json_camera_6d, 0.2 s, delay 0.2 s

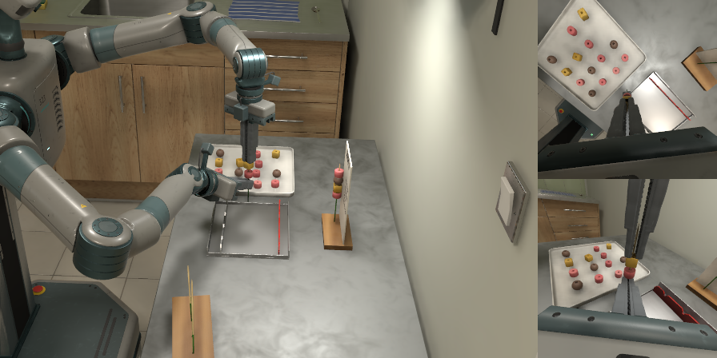R -58 13 1810, 55 2 84, 78 34 -52, 2. L -52 -58 1772, -2 86 51, 79 33 -52, 6. Base. Camera 1005, 3 -86 -51
{"right": {"position": [-0.058, 0.013, 1.810], "rotation": [0.294, -0.941, -0.166, 0.782, 0.337, -0.524], "gripper": 0.002}, "left": {"position": [-0.052, -0.058, 1.772], "rotation": [0.614, -0.389, 0.687, 0.789, 0.329, -0.519], "gripper": 0.006}, "base": [0.000, 0.000, 0.000]}

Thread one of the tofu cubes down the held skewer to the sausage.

{"right": {"position": [-0.057, 0.014, 1.811], "rotation": [0.298, -0.941, -0.161, 0.783, 0.337, -0.522], "gripper": 0.000}, "left": {"position": [-0.052, -0.033, 1.787], "rotation": [0.614, -0.386, 0.688, 0.788, 0.338, -0.514], "gripper": 0.008}, "base": [0.000, 0.000, 0.000]}
